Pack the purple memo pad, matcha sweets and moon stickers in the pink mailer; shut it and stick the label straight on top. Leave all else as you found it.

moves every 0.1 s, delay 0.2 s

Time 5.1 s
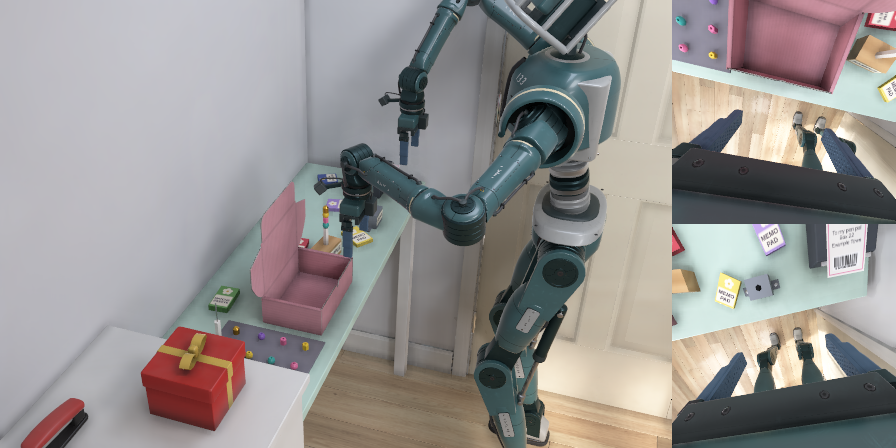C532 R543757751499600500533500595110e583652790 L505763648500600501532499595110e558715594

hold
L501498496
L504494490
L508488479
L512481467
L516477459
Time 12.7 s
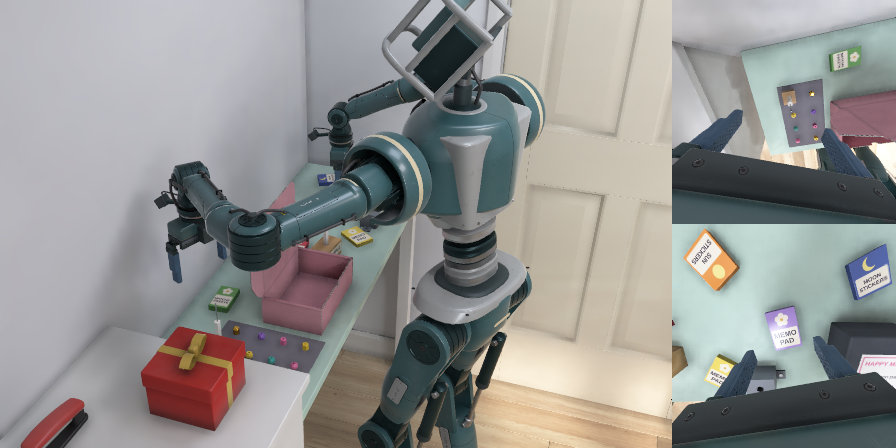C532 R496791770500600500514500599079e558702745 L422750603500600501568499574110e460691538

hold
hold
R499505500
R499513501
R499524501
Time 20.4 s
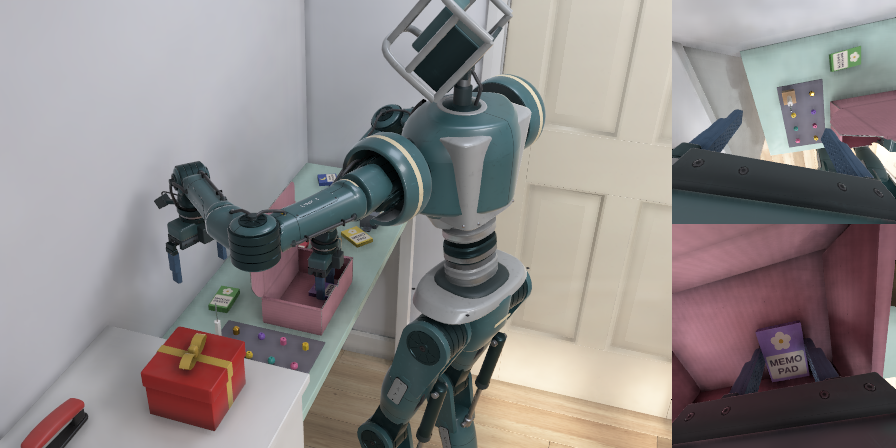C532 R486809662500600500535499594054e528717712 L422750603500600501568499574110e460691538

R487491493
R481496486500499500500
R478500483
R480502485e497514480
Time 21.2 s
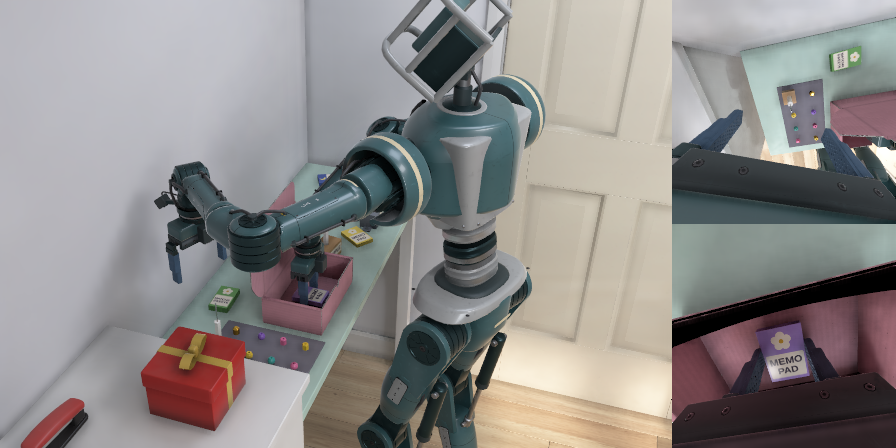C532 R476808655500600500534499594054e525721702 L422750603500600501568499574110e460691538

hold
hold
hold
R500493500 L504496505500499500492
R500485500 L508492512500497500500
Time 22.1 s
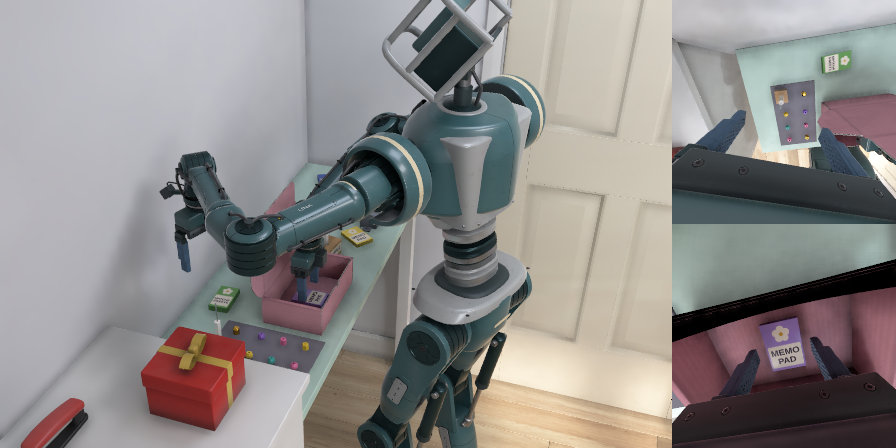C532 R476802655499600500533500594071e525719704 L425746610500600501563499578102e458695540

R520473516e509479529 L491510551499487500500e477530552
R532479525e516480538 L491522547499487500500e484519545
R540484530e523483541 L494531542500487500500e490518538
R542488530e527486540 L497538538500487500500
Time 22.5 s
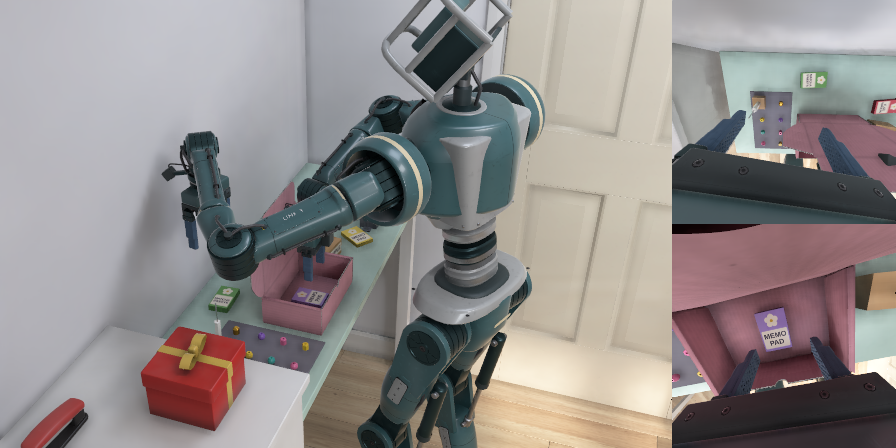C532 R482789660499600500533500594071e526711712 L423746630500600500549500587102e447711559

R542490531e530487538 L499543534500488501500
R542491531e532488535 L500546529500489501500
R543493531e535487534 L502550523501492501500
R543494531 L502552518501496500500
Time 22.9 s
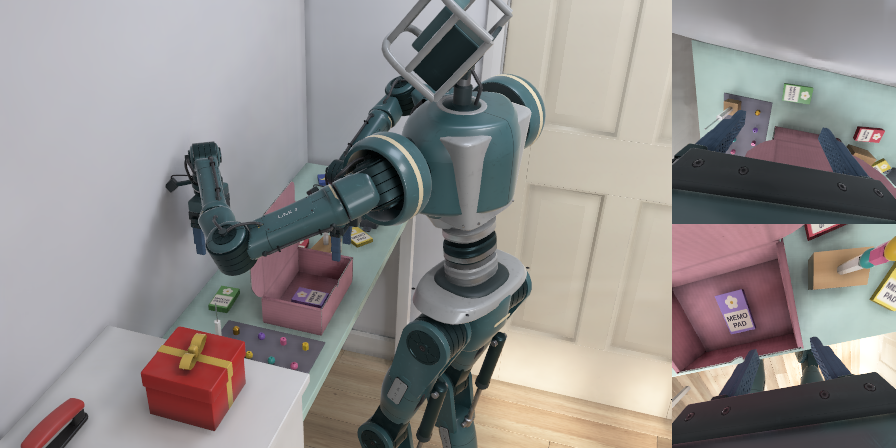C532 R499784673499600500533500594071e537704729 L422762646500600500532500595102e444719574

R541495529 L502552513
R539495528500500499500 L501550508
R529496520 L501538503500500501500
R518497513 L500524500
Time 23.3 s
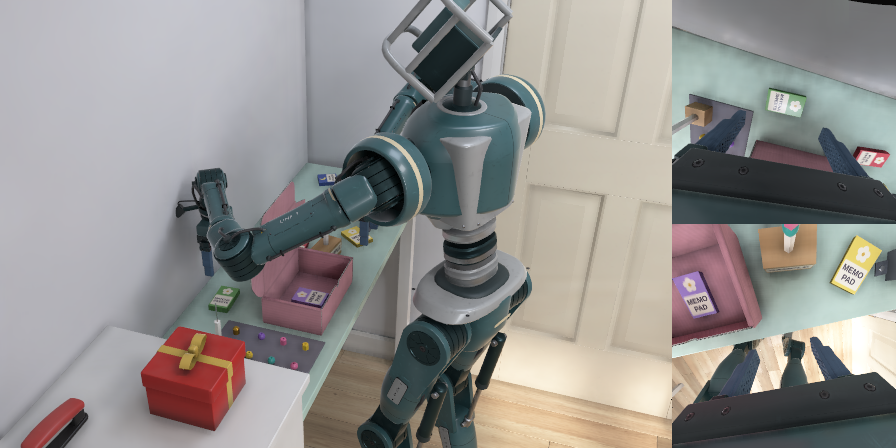C532 R516781685499600500533500594071e553699742 L423783654501600500527500596102e447728582

R509499506 L499512500
R504500503
L500501499
hold
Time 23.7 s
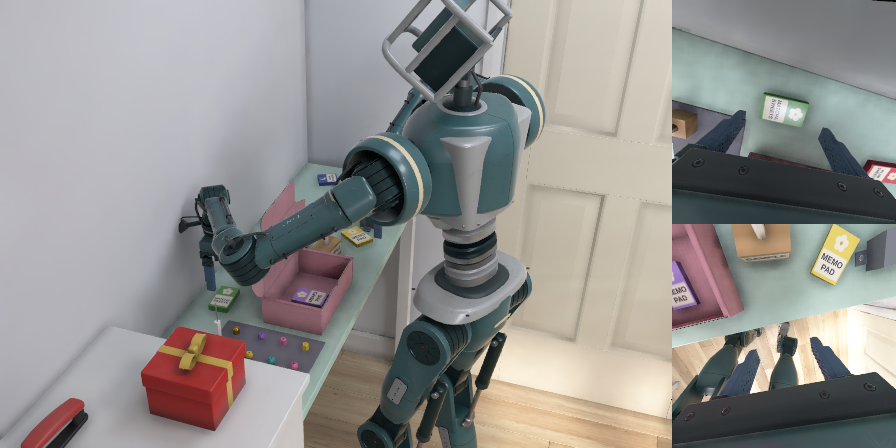C532 R523780690500600500533500594071e562698748 L423792654500600500527500596102e449732584

hold
hold
L500506500
L501513500
L501523501
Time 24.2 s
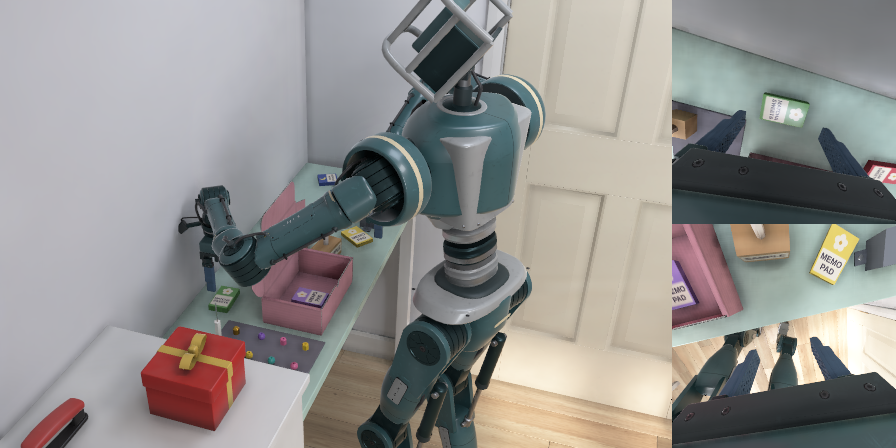C532 R523780690500600500533500594071e563698748 L423792654500600500527500596102e449732583

L501529501
L502531500
L501526500
L500519500
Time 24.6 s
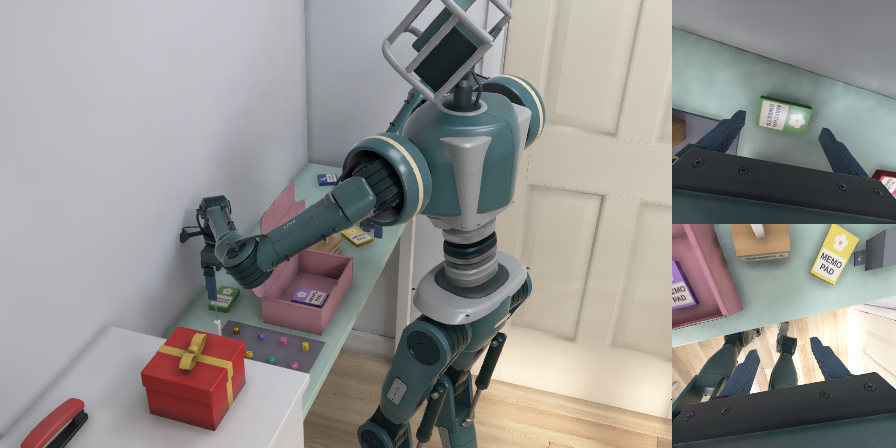C532 R523780690500600500533500594071e563698748 L423800654500600500526500596102e451735585

L500513500
L500507500
hold
hold
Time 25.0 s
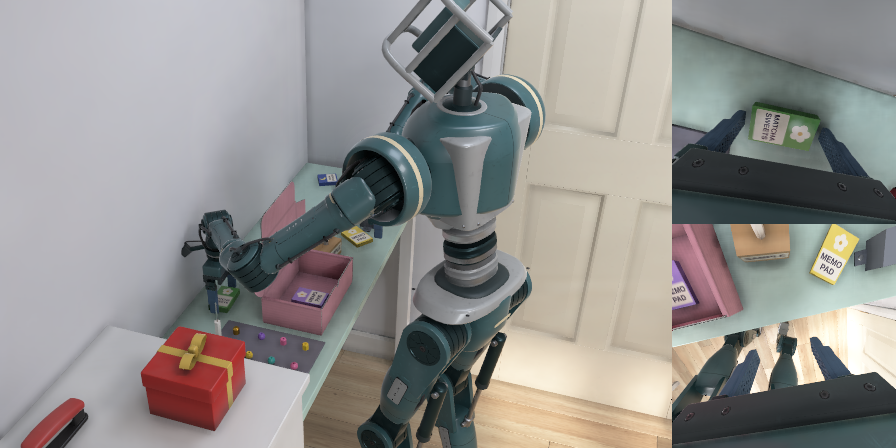C532 R523780690500600500533500594071e563698748 L423809654500600500526500596102e452738587

L500500500500500500473
hold
hold
hold
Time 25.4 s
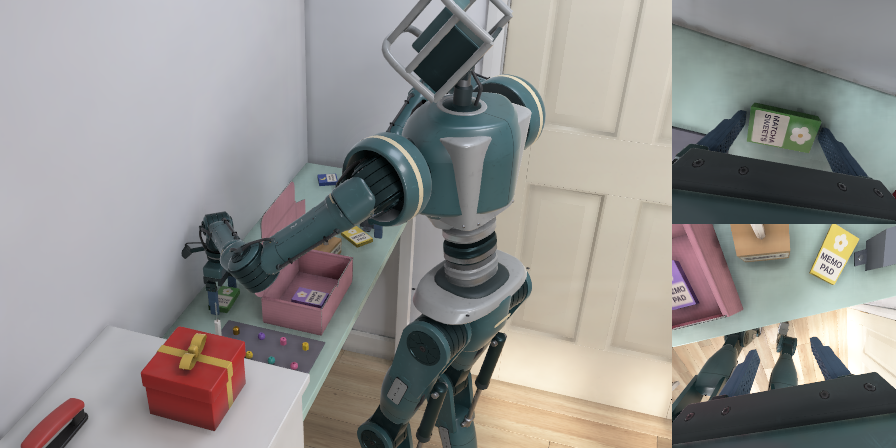C532 R523780690500600500533500594071e563698748 L423810654500600500526500596096e453738587

hold
hold
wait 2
L500491500500500500490
L500481500
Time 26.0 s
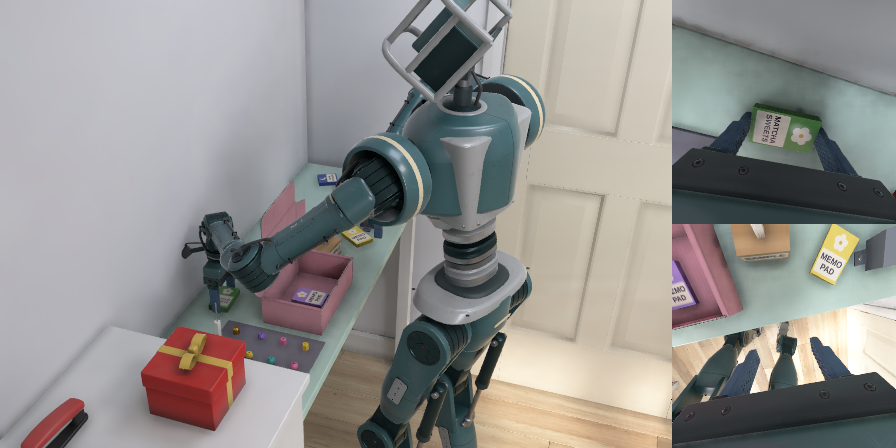C532 R523780690500600500533500594071e563698748 L423810654500600500526500596083e453738587

L500469500
L500459500
L501449501
L502445500
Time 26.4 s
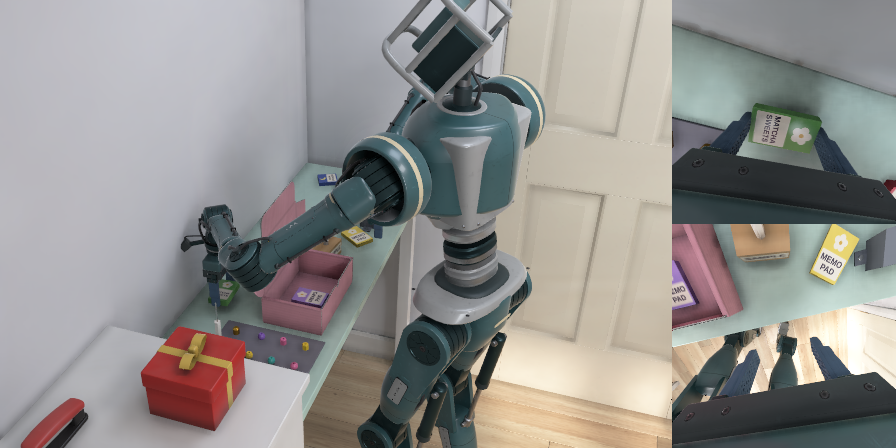C532 R523780690500600500533500594071e563698748 L423803654500600500527500596083e451736585

L505444500
L507443499
L509444498
L512444498e489475498
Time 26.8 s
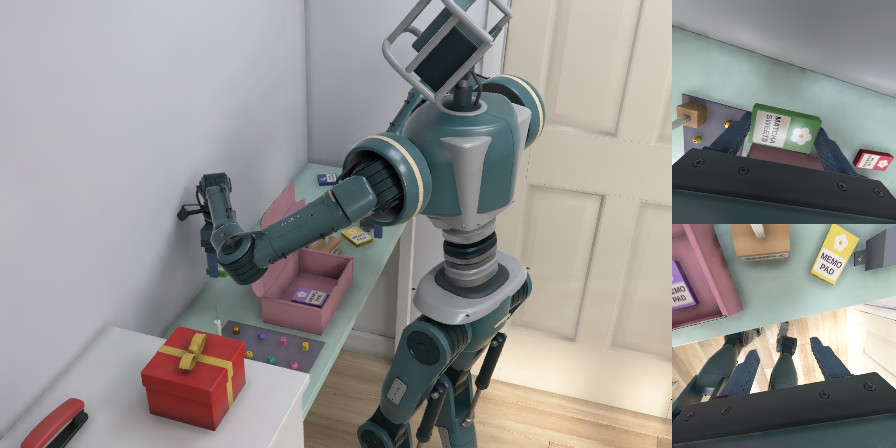C532 R523780690500600500533500594071e563698748 L424780654500600500527500596083e448730582

L516445499e487467497
L519445498e487462497
L524448498500501499500e489462497
L528451498500502499500e491462498
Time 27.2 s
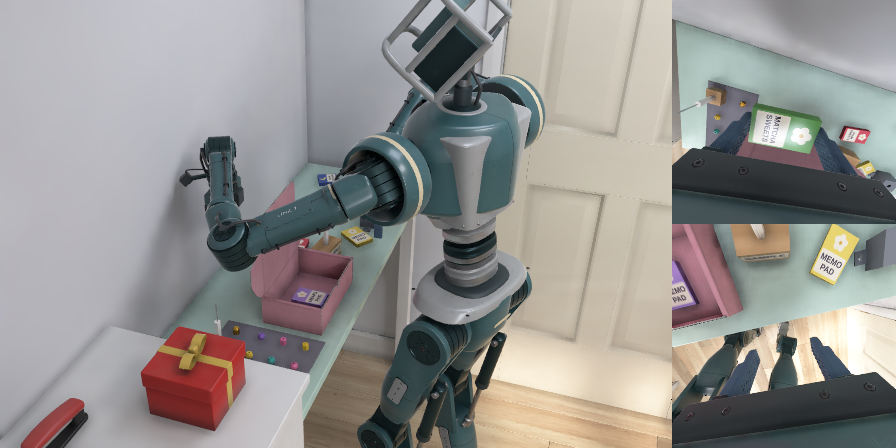C532 R523780690500600500533500594071e563698748 L430757653499600500527500596083e443719581

L534454498e493462501
L539459498500502499500e495463503
L545465500e496462506
Re500501500 L549472503500502499500e497463510
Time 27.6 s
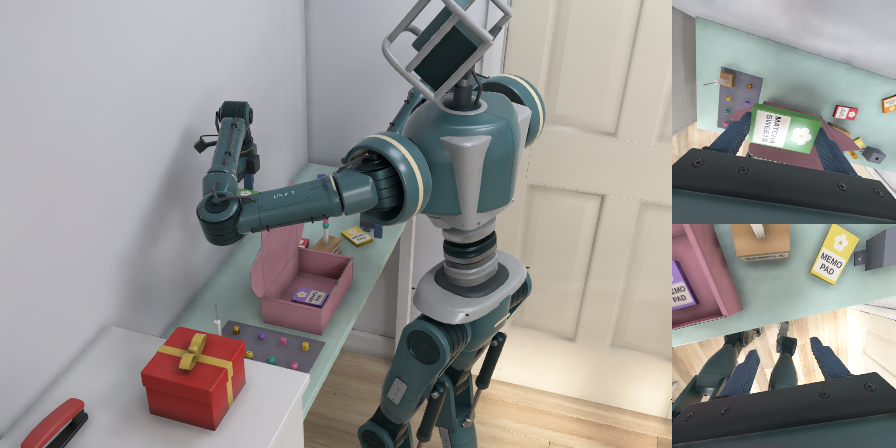C532 R523780690500600500533500594071e562697748 L441736652499600500529500596083e439704581

L553483508e498471519
L554495512500501499500e499483529
L548515513500502499500
L538533512
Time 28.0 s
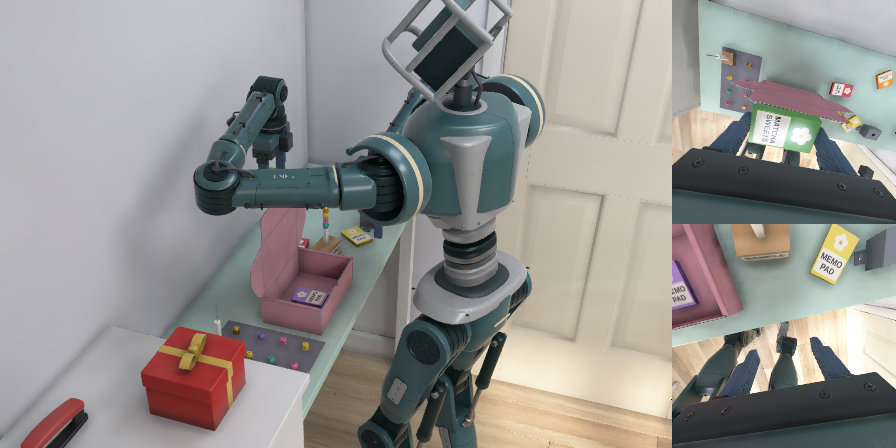C532 R523780690500600500533500594071e562698748 L461724653499600500531500595083e438689585

L524548506
L513555500
L504557496
L500557495
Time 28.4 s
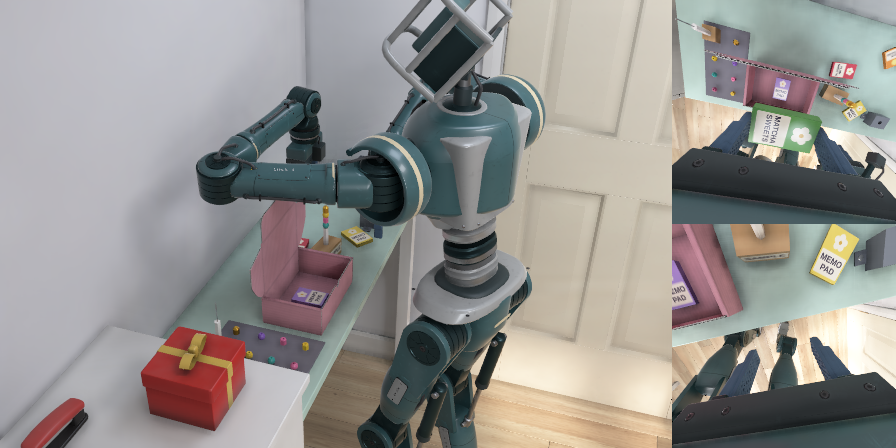C532 R523780690500600500533500594071e563698748 L477736658500600499533501595083e438693595

L498557495
L498558495
L499556496
L499552498
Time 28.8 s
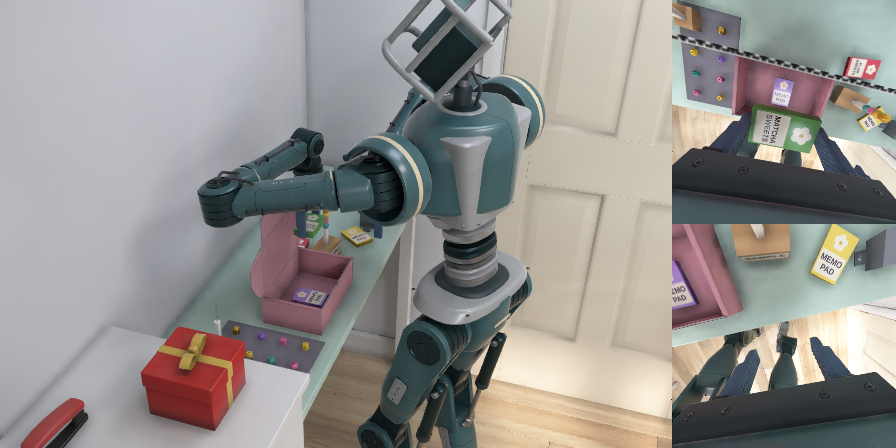C532 R523780690500600500533500594071e563698748 L478760656500600500532500595083e439705592

L500539499
L500525500
L500512500
L500505500500501500500
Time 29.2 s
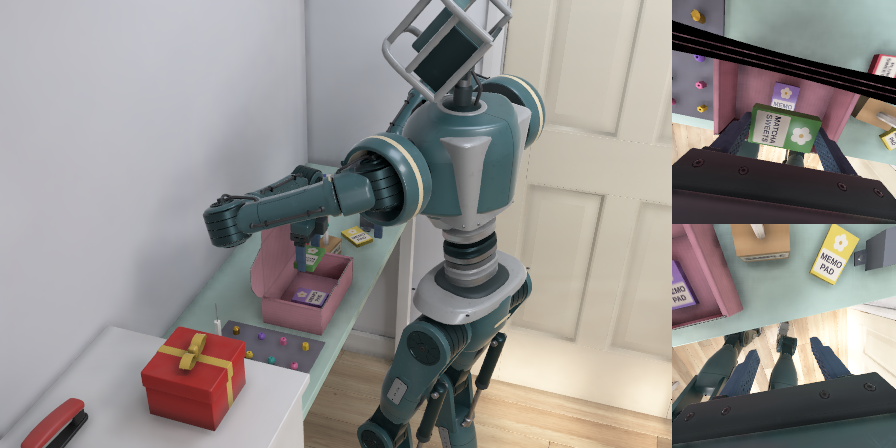C532 R523780690500600500533500594071e563698748 L477781655500600500532500595083e441715590

hold
hold
hold
L499506500
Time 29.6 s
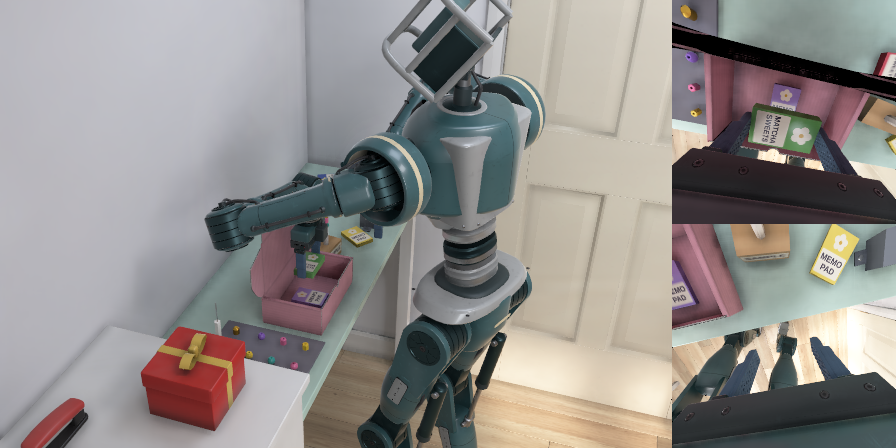C532 R523780690500600500533500594071e563698748 L477785655500600500533500594083e441717590

L498514500
L498528499
L499537499
L500537499
L500531500
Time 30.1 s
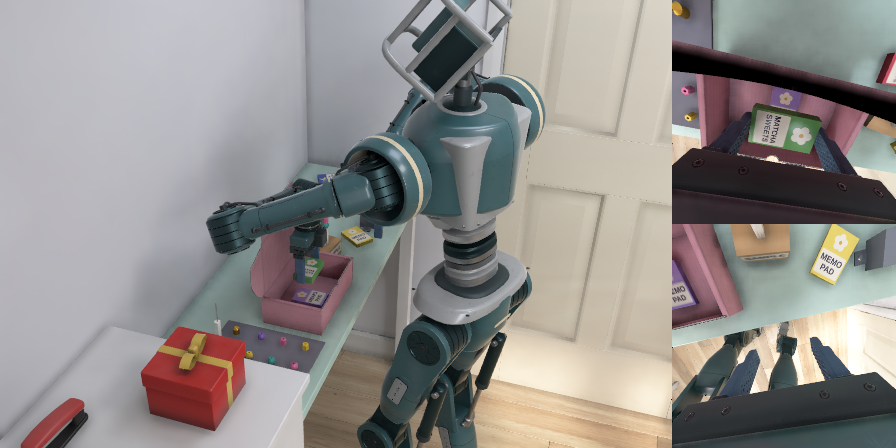C532 R523780690500600500533500594071e563698748 L476791655500600500533500594083e442719590

L500522500
L500514500500500500515
L500507500
hold
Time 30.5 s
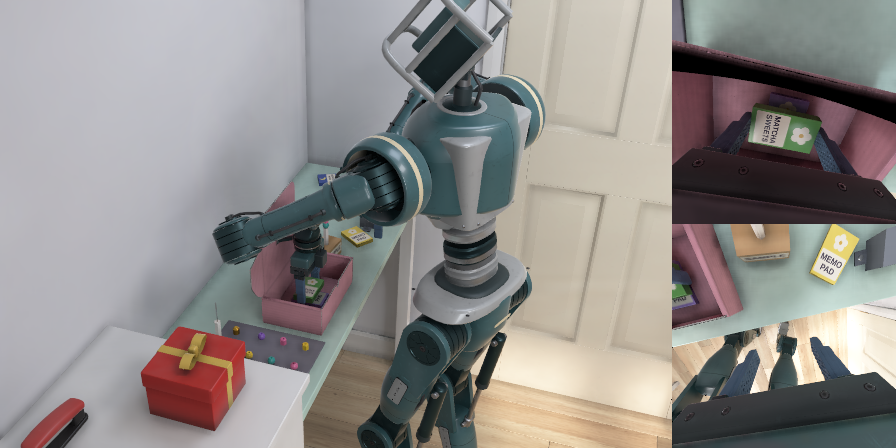C532 R523780690500600500533500594071e563698748 L476804655500600500533500594083e445725591

hold
hold
hold
L500493500e497494501
L500485500
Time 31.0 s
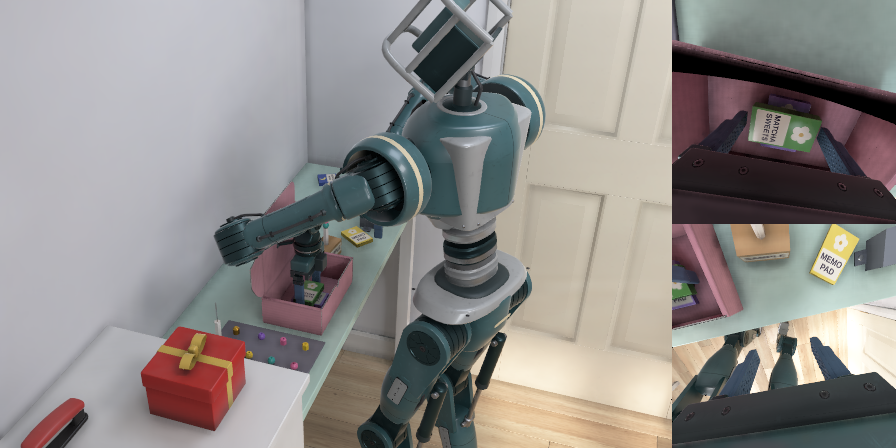C532 R523780690500600500533500594071e563698748 L476806655500600500533500594098e445726591

L500476500
L500469499
L503464494
L506463487
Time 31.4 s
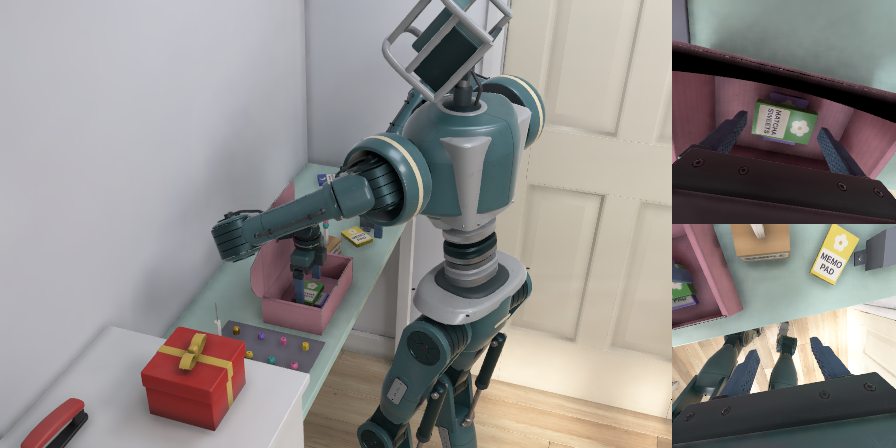C532 R523780690500600500533500594071e563698748 L476800655500600500533500594098e444723591

L505468475
L503474468500499500500
L499482472
L497489481500500500500e500487479
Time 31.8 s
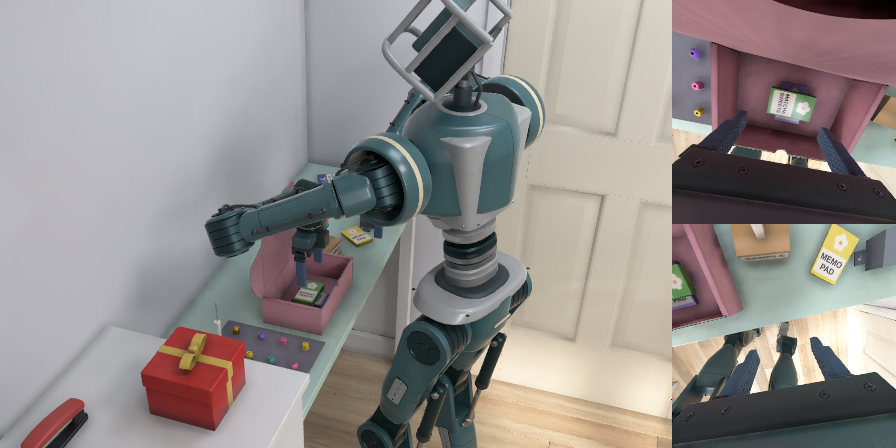C532 R523780690500600500533500594071e563698748 L478785649500600500533500594098e442717585

L497496490
hold
hold
hold
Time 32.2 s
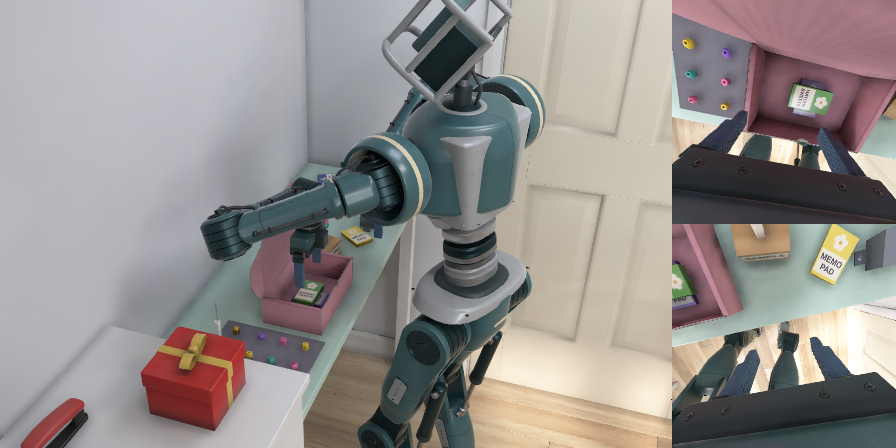C532 R523780690500600500533500594071e563698748 L477780640500600500533500595098e442712575

B500499503
B498495512
B497489525
B495482539
B494477551
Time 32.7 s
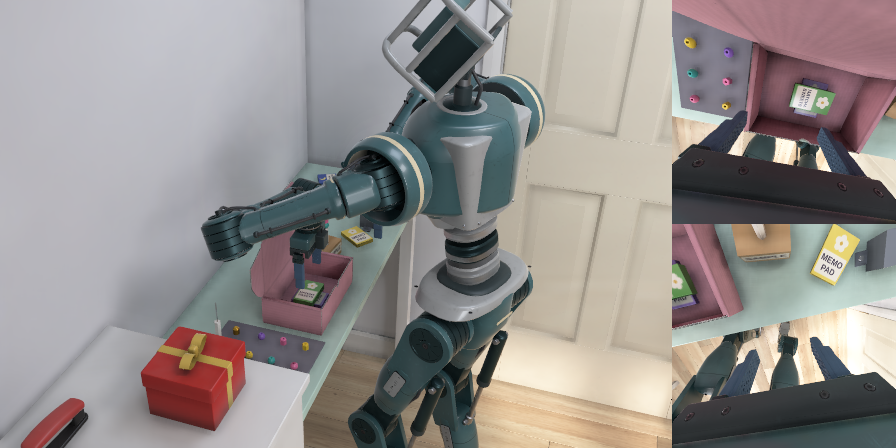C532 R523780690500600500532500595071e562698748 L478780640500600500532500595098e443712574

B492473561
B492469569
B492466574
B492465577
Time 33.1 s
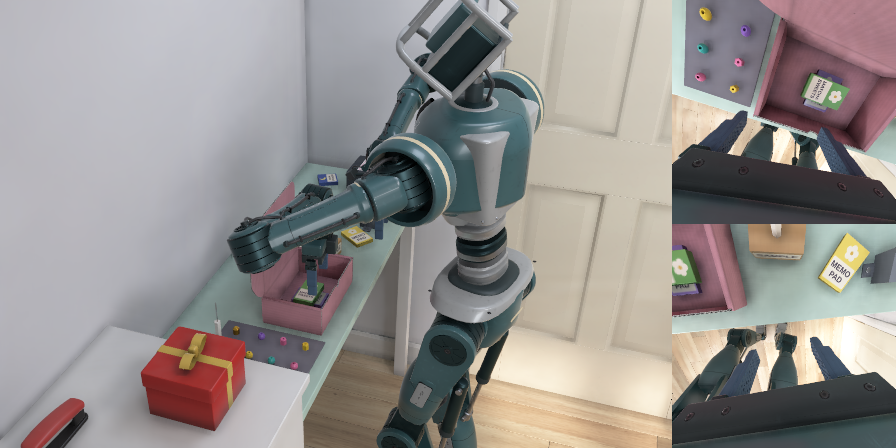C532 R522780689500600500518500598071e552698752 L484780633500600500518500598098e459712563

B492465578
B492466577
B492468572
B492471566
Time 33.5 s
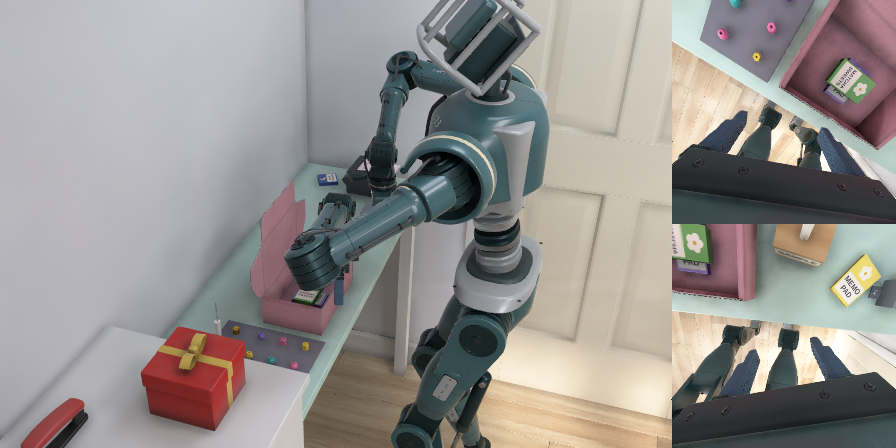C532 R521780687500600500496500600071e537698755 L497780624500600500496500600098e488712550

B493475557
B495479546
B496485534
B497491520
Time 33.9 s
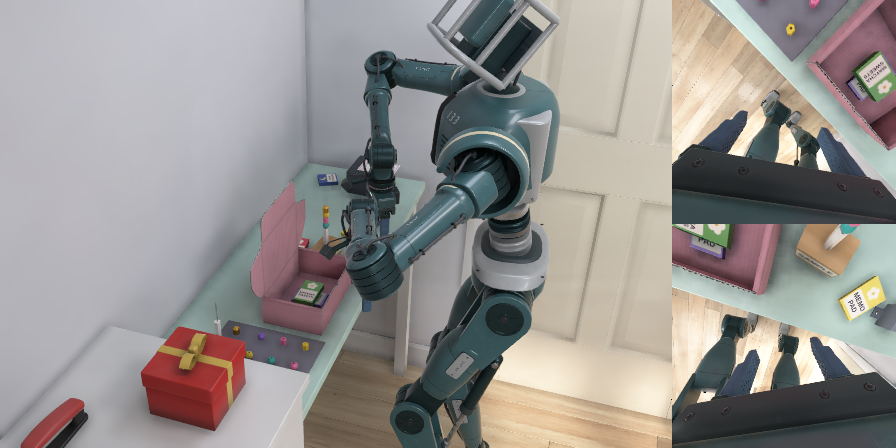C532 R521780685500600500477500597071e523698755 L509780618500600500477500597098e514712545

hold
hold
hold
hold
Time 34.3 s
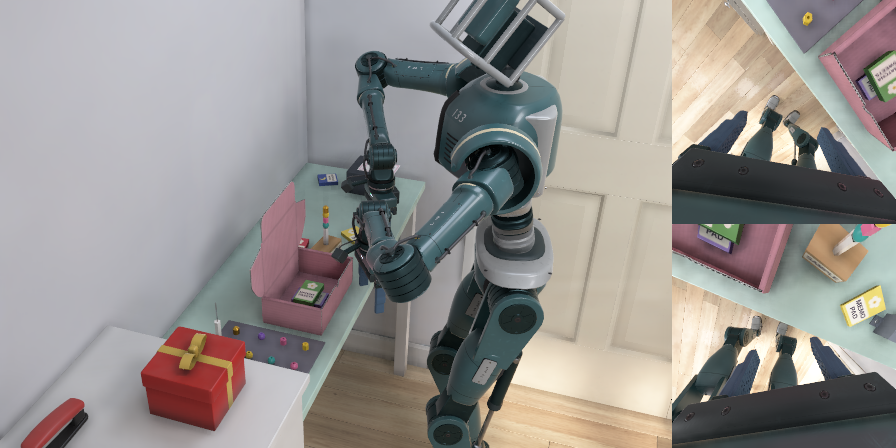C532 R521780685500600500470500595071e518698754 L514780617500600500470500595098e524712544

hold
R500501500 L500501500
R500506500e500506500 L500506500e500506500
R500514500e500514500 L500514500e500514500
R500521500e500521500 L500521500e500521500
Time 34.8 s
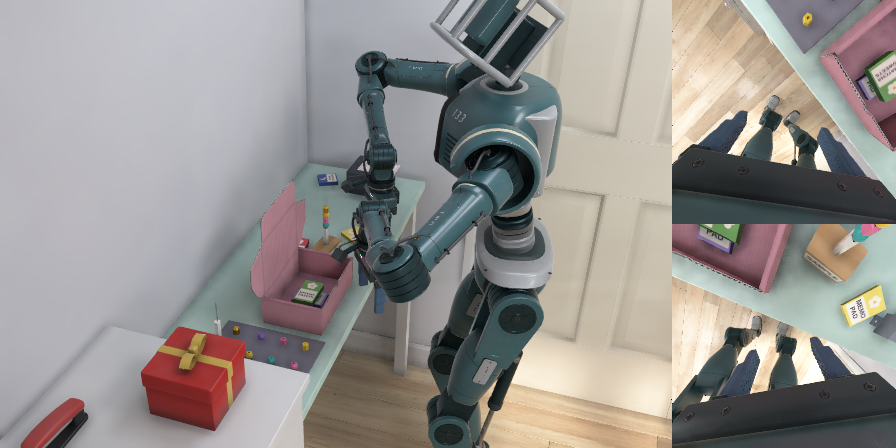C532 R521780685500600500470500595071e518698754 L513780617500600500470500595098e524712544

R500526500e500525499 L500526500e500524500
R500527500e500526499 L500527500e500525500
R500526500e500525500 L500526500e500525500
R500524500e500523500 L500524500e500524500
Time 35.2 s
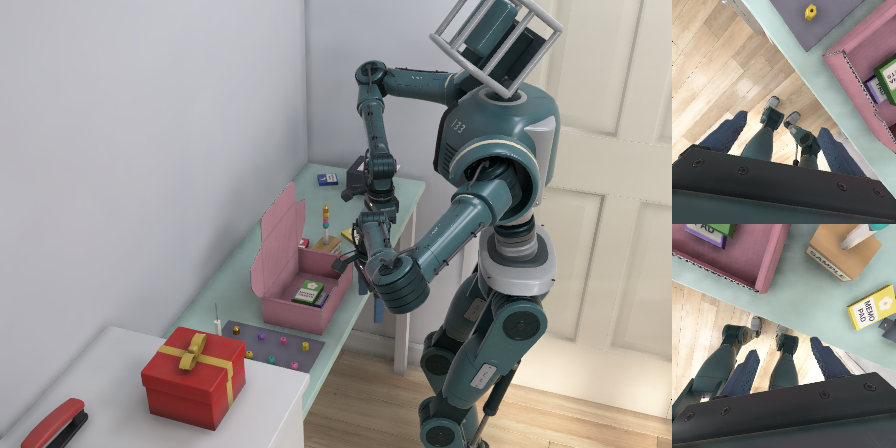C532 R521788685500600500470500595071e518706754 L513788617500600500470500595098e524720544

R500524500e500524500 L500524500e500524500
R500520500e500522501 L500520500e500522500
R500514500e500517501 L500514500e500518499
R500506500
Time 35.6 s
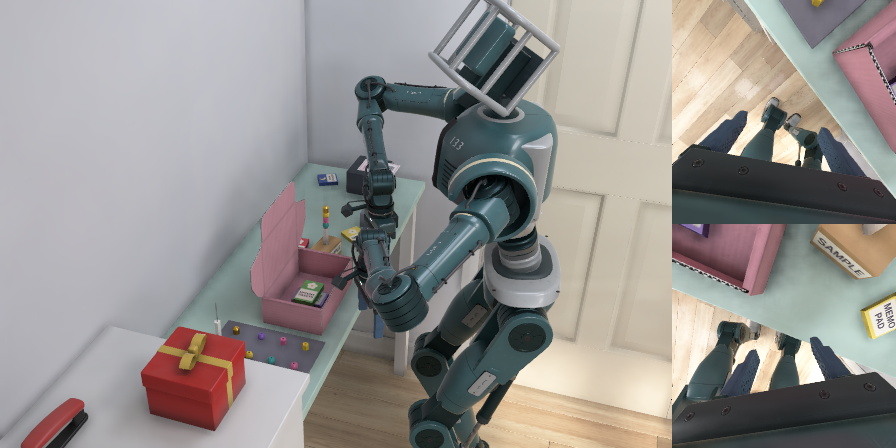C532 R521799685500600500470500595071e518716754 L513799617500600500470500595098e524730544

L500501500
hold
hold
hold
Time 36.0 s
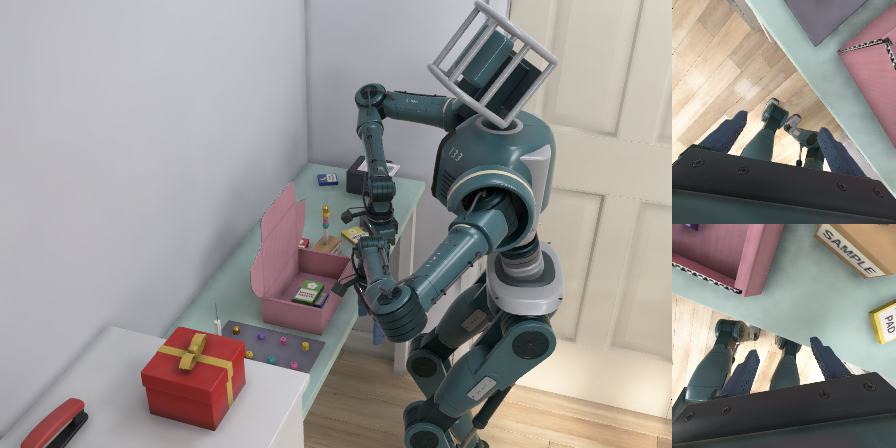C532 R521802684500600500470500595071e518720754 L513802617500600500470500595098e524734544

R499492501500500500513 L499492499
R498483504 L496482496
R493473516 L487471489
R487469528500501500500 L479465480
